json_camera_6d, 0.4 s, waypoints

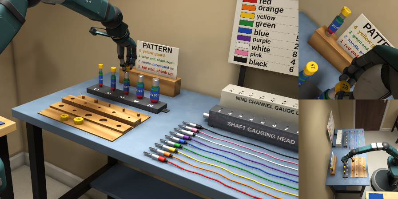R -86 -127 1274, -3 91 42, 52 -34 78, 15, tips 15 30 124, 24 61 125, 6 61 125. Base. Camera 505, 5 -92 -38
{"arm": {"position": [-0.086, -0.127, 1.274], "rotation": [-0.855, -0.239, 0.459, 0.517, -0.344, 0.784], "gripper": 0.015, "thumb": [0.015, 0.030, 0.124], "index": [0.024, 0.061, 0.125], "middle": [0.006, 0.061, 0.125]}, "base": [0.000, 0.000, 0.000]}

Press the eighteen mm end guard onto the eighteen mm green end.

{"arm": {"position": [-0.086, -0.115, 1.280], "rotation": [-0.845, -0.256, 0.468, 0.531, -0.317, 0.785], "gripper": 0.001, "thumb": [0.017, 0.051, 0.117], "index": [0.022, 0.051, 0.122], "middle": [0.005, 0.052, 0.121]}, "base": [0.000, 0.000, 0.000]}
